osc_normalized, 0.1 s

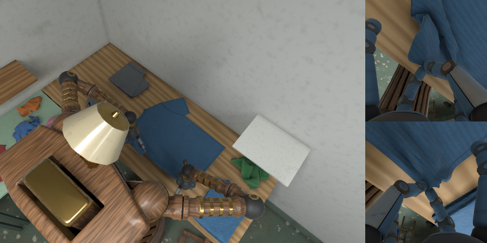R 380 -235 880, 0 0 -100, 0 -100 0, 0, tips 0 -10 179, 115 0 177, 1 10 179, -116 0 177. L 375 241 917, -10 0 -100, 100 -1 -10, 0, tips 0 7 178, 116 0 177, 0 -11 179, -116 0 177. Base. Camera -34 -431 2520, 41 27 -87, 63 -77 6

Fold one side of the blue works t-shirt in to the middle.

[0.000, 0.000, 0.000, 0.000, 0.000, 0.000, 1.00, 0.000, 0.000, 0.000, 0.000, 0.000, 0.000, 0.000, 0.000, 0.000, 0.000, 0.000, 0.000, 0.000, 0.000, 0.000, 0.000, 0.000, 0.000, 1.00, 0.000, 0.000, 0.000, 0.000, 0.000, 0.000, 0.000, 0.000, 0.000, 0.000, 0.000, 0.000, 0.000, 0.000, 0.000]
